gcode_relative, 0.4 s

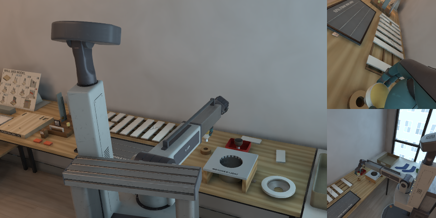R 808 -79 138, -3 -7 -100, 50 86 -7, 43, tips 15 17 122, 24 74 123, 6 75 123, -8 29 68, -16 30 59. Base. Camera -1056 -376 1196, 87 25 -43, 25 -97 -6

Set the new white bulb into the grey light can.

G91 G1 X-72.5 Y-55.9 Z20.8 A0.1 B0.0 C13.9 S28.0
M100 (ring) 0.1 0.4 -2.5
M100 (little) -0.2 -0.1 -1.4
